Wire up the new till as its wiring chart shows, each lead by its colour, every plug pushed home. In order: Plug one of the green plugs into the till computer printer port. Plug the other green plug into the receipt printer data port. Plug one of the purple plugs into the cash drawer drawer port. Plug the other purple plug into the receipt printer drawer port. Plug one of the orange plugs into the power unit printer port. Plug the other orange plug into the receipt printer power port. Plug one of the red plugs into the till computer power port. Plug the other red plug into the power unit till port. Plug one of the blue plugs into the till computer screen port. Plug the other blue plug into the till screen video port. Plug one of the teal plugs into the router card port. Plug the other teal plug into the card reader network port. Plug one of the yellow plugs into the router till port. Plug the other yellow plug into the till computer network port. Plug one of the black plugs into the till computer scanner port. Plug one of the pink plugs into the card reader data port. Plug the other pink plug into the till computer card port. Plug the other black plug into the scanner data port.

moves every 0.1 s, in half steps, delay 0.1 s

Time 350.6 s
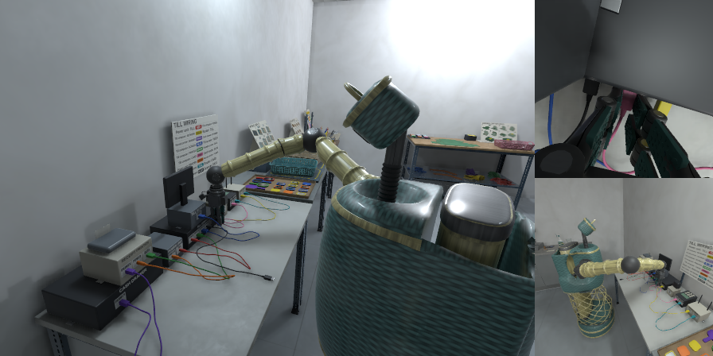C518 R444657555501600499529501596016e556559571

R484496505
hold
R494496501
R497496500
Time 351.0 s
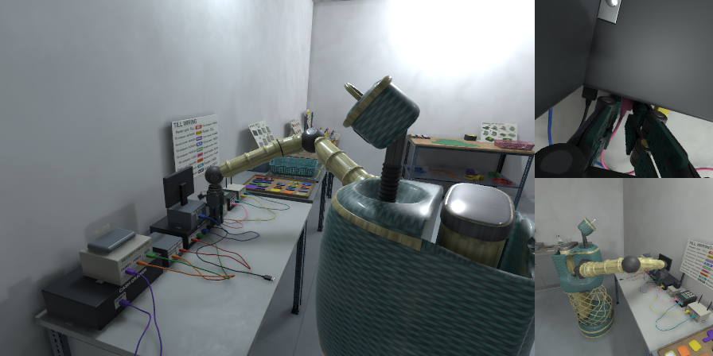C518 R443657555501600499530500595016e554559571

R501496498
R504496498
hold
R506496499
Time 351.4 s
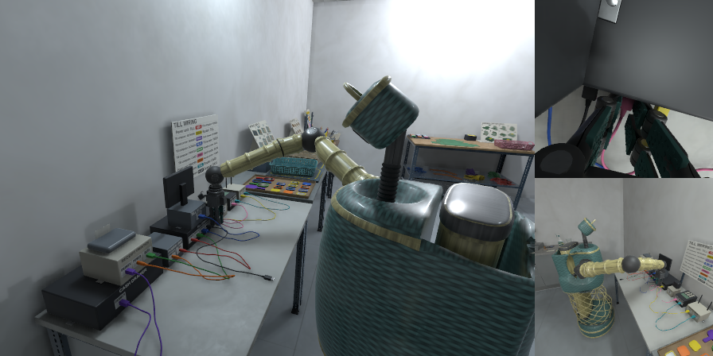C518 R443657555500600500530500595016e555559571

hold
hold
R504496498500500500514
hold
hold
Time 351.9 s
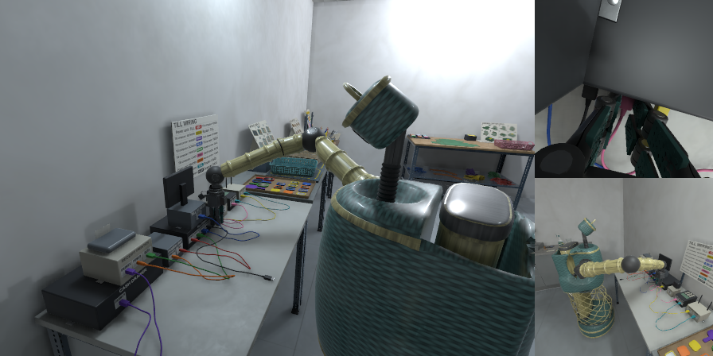C518 R443657555500600500530500595024e555559571

hold
R501492498e500504503
R506478495500498500500
R515458486500492500504
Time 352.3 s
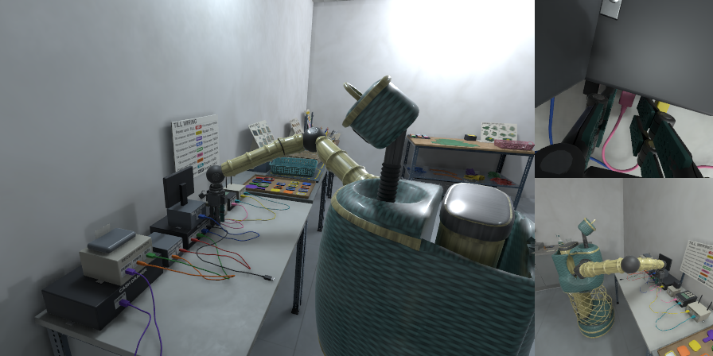C518 R444656555500600500530500595030e556558571

R526438472500482500500
R534426455501470498506e536466499
R537422441500460497500e536468499
R541428433498448499504e534470498
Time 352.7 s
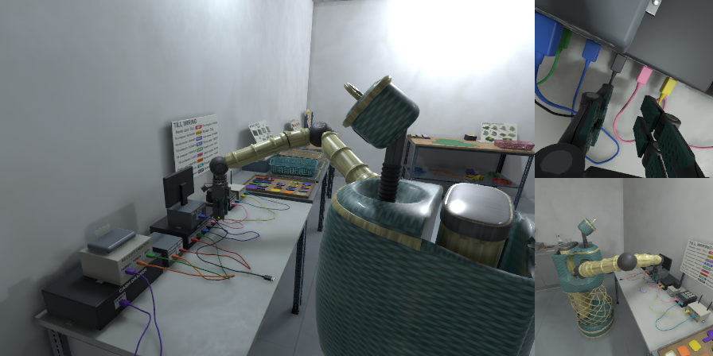C518 R450642547500600501513499599039e562552571

R542436429498440499500e533474500
R543450430500434497500e528486503
R542470434500432497500e521494506
R537488438498430499500e515502506
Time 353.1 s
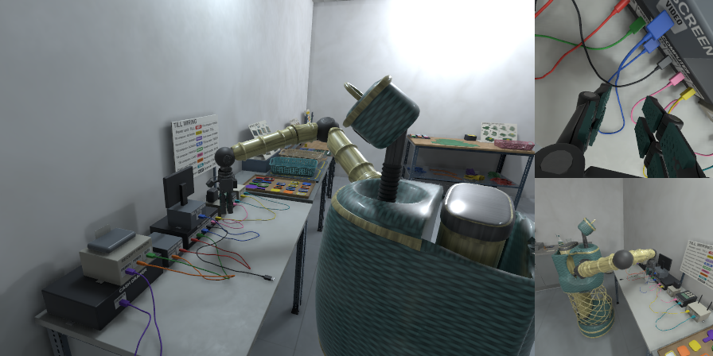C518 R459630533500600501468499595043e570547571

R535496441498428499500e508508506
R533500443500430497500e505512506
R533500443500430497500e504510505
R535500441498430499500e504510505
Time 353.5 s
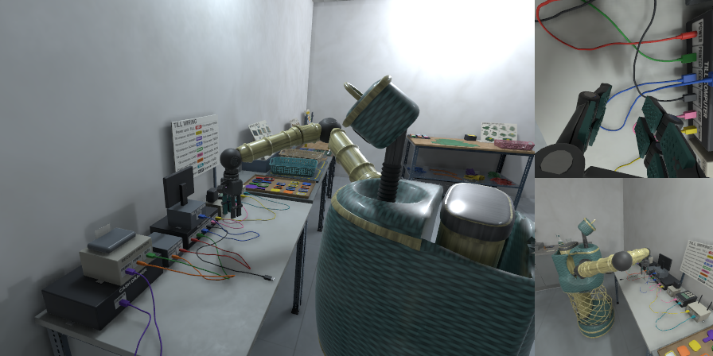C518 R467629520500600501425499566043e572548573

R533500443498430499500e501510506
R533500443498430499500e499508504
R533502443500430497500e495510504
R533500443498432499500e493512502
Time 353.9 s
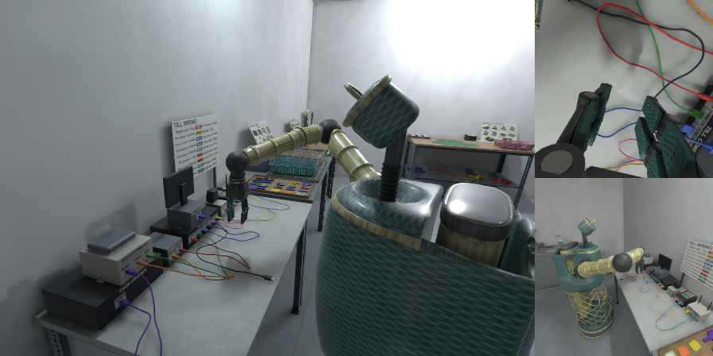C518 R474629508500600501402500518043e573549574

R533500443498432499500e492510501
R533500443500430500500e490506500
R533500443500430500500e487510500
R535504441498432499500e483512500
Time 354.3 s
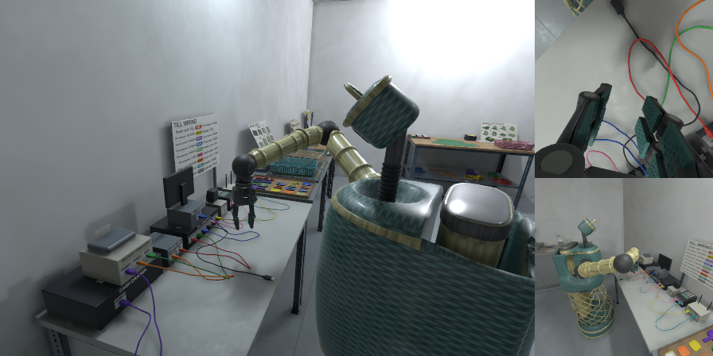C518 R481629495499600501406500466043e571551574

R537512438500432497500e477516500
R542526434500434497500
R544546428498440499500
R544560428498450499500e453526492
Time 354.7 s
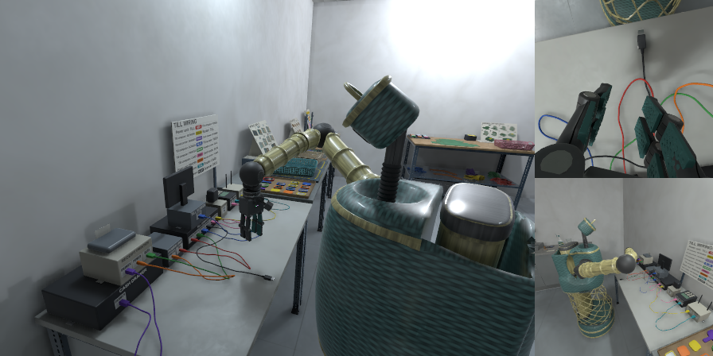C518 R490633482500600501434501425043e566554573

R542570434498460499500e447532490
R535572444498470499500e447534490
R528570456500480500500e452534491
R519562472500488500500e462532494
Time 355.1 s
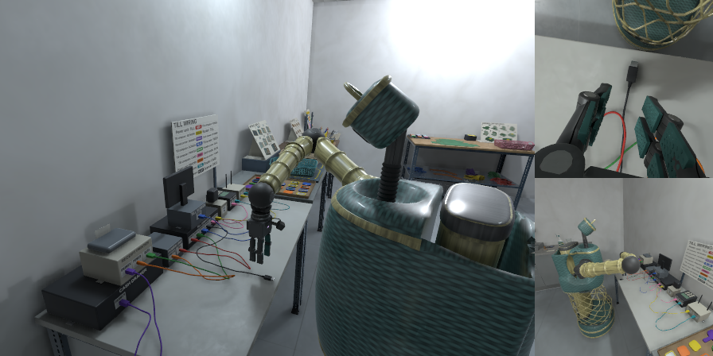C518 R499648468500600501458501409043e555560571

R509548484498494499500
R502530494
hold
R500502500
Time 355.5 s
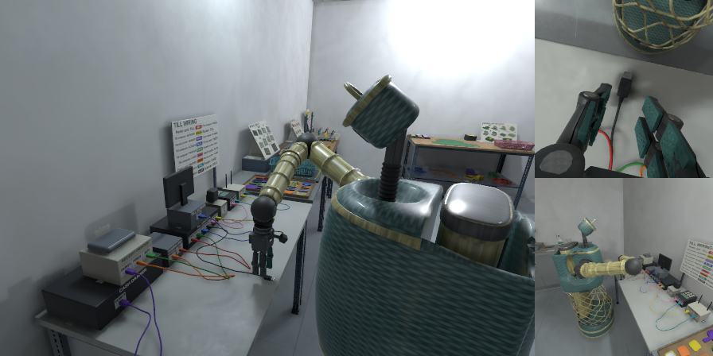C518 R500657465500600500461501408043e548565570

hold
R500500500500498500500
hold
hold
R503510502500498500493
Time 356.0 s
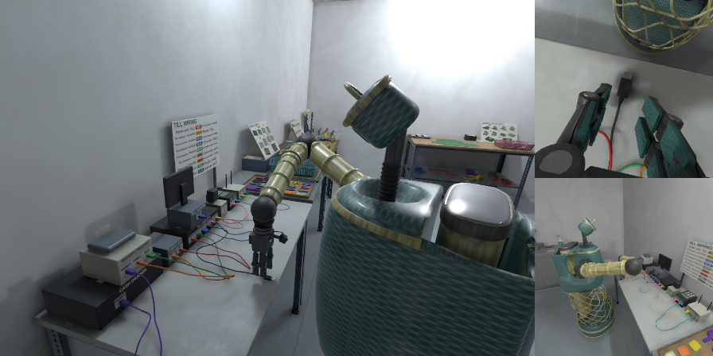C518 R500657465500600500462500408043e548565570

R505522506499496502489
R505530506499496502500e501526506
R503532502500496500500e495526506
R500530500e492520501
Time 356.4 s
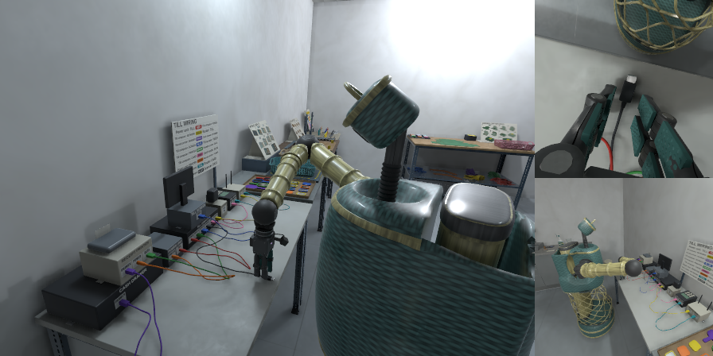C518 R501661466500600500464500407032e549568571

R500524500e493514500
R501514498
R503512500500500500490
R503512500500500500490
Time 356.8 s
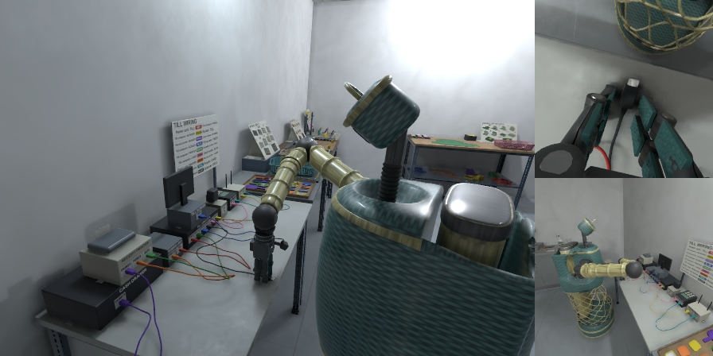C518 R501665466500600500465500406032e548571571

R501512498502500501490
R500512500502500501477
hold
hold
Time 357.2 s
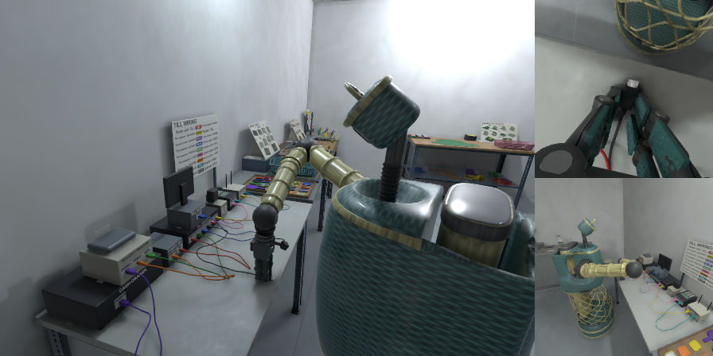C518 R501665466500600500465500406017e548571571

hold
hold
R496504489502506501500
R487494475502514501500
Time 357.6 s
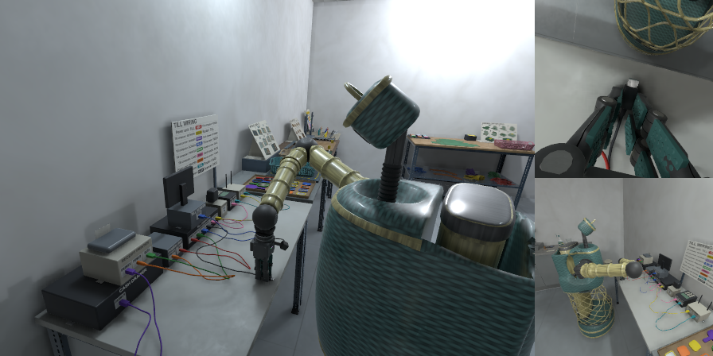C518 R501665466500600500465500406016e548571571

R477478457500522500500e456484469
R471460445500530500500e449476461
R469444441500542500500e449462454
R468434443500550500500e458450453
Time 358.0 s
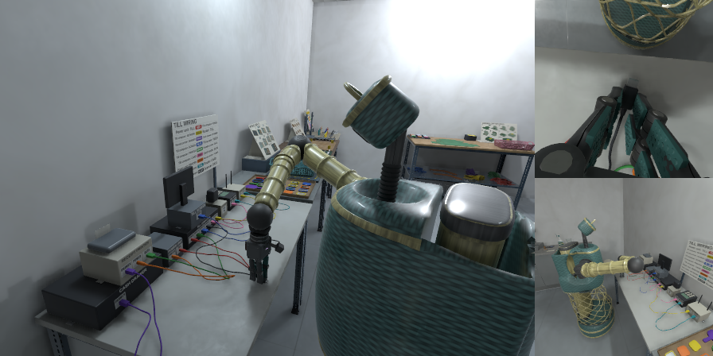C518 R496659457500600500447500415016e539567565

R468426453499558502500e476444459
R470422470499562502500e494442468
R476422495497562500500e519442484
R481420518498562499500e540444500
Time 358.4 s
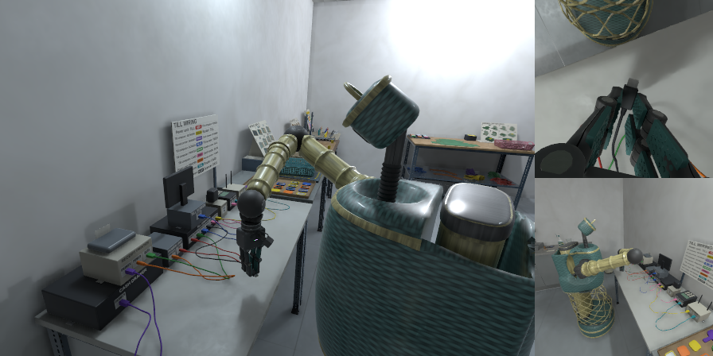C518 R490643448499600500416500446016e533555556

R487416540500564500500e560448513
R491418558500566500500e577450521
R496426575500568500500e586456525
R498436586500568500500e591466532
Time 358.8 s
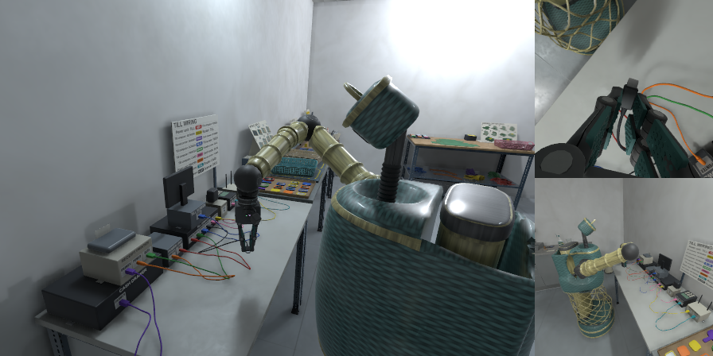C518 R487625458499600500400499492016e546543558

R502456597500564500500e593482536
R507476606501558498500e594496538
R512492610501554498500e592506537
R514500611503550500500e589512535
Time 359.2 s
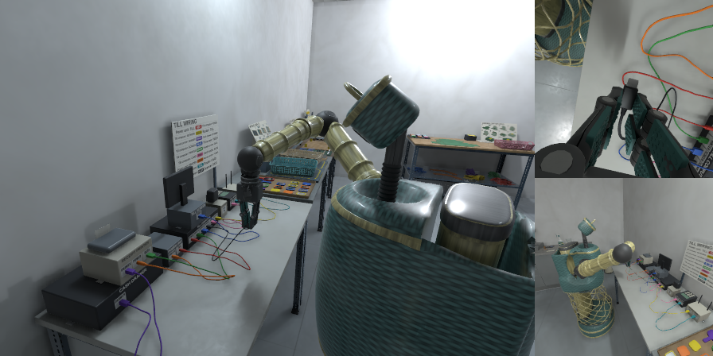C518 R488617480500600499407500538016e567539566

R515502609503548500500e586516532
R515504609502548501500e581520529
R512506610502548501500e575520524
R508508609501548498500e567520521
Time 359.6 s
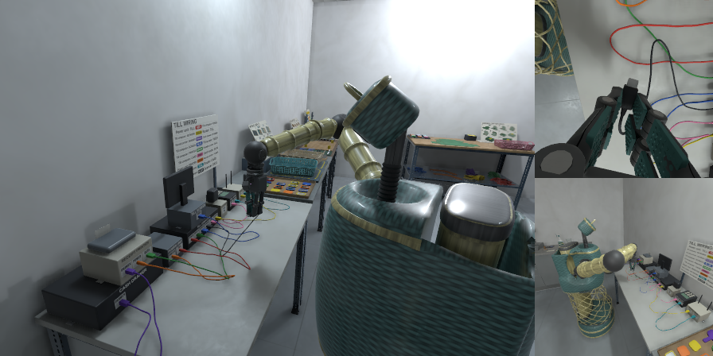C518 R491617504499600499428500569016e586543574

R502512610501548498500e558520516
R498518609503546500500e549522515
R493522608503544500500e538522513
R486526608503544500500e526522512
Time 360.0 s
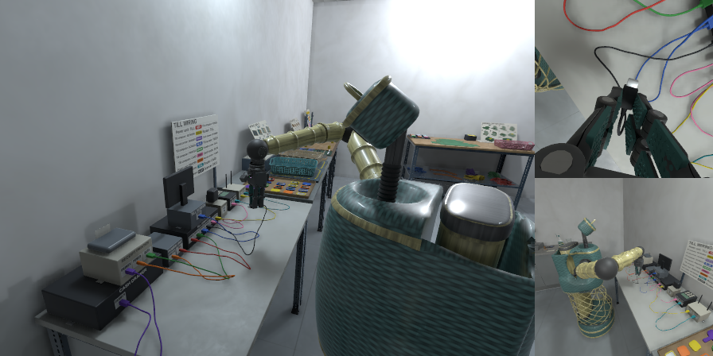C518 R492620527499600499457501590016e599548578

R480530606503542500500e514522511
R477534603503542500500e504520508
R474536601502540501500e497520508
R471538601502540501500e492520507
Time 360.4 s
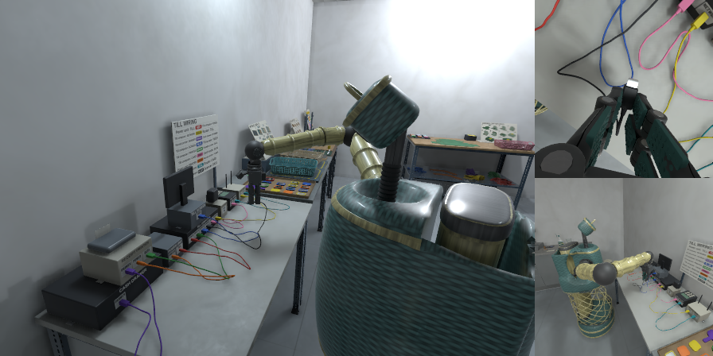C518 R488626550500600499488501599016e603553580

R468540601503538500500e482518507
R465542596503536500500e474518505
R450546585503532500500e459518504
R437552573502524501500e440520503
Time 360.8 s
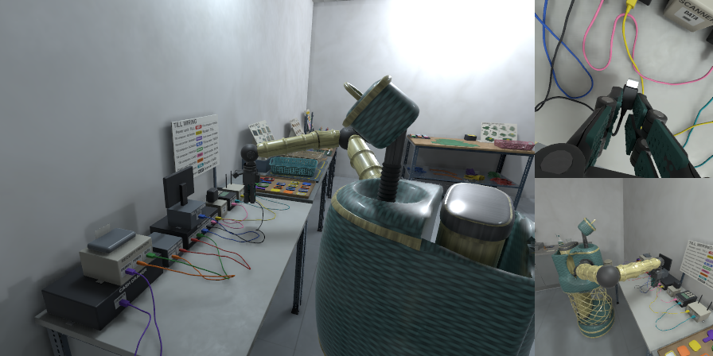C518 R481635572500600499517501599016e600557582

R427558560503516502500e426522499
R424560548504512501500e420526497
R429562537504508501500e424528495
R439560527502504501500e434528495
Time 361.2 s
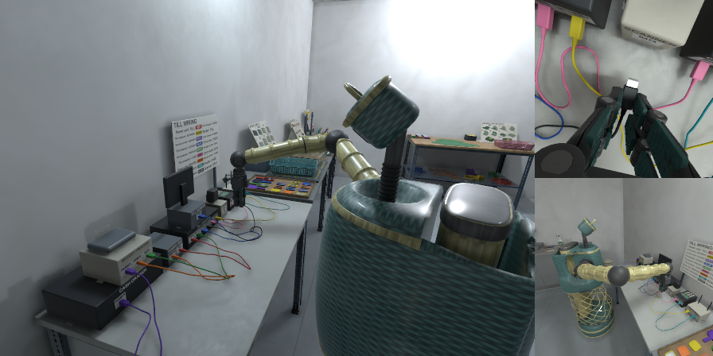C518 R466647584500600499529501596016e585562582

R461554515502502501500e454528498
R474540505
R487522498
hold
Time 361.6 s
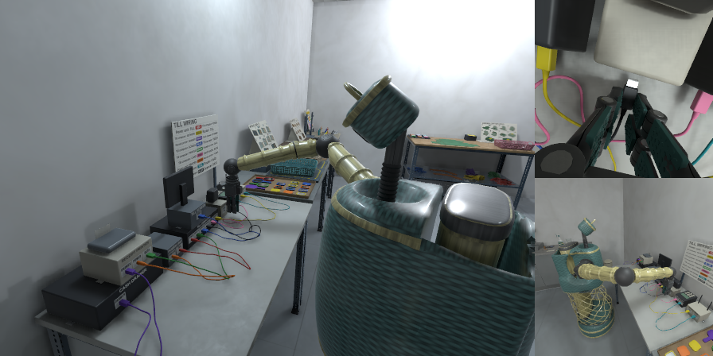C518 R458657587500600500531500595016e575568581

hold
R500500500
hold
hold
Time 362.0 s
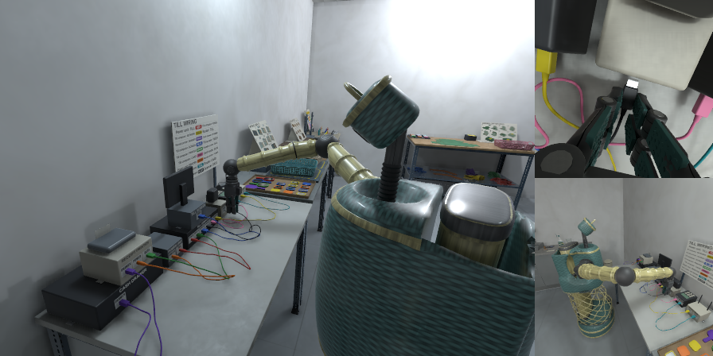C518 R458657587500600500531500595016e574568581

R503498500
R500500500
R496500502
R492500501
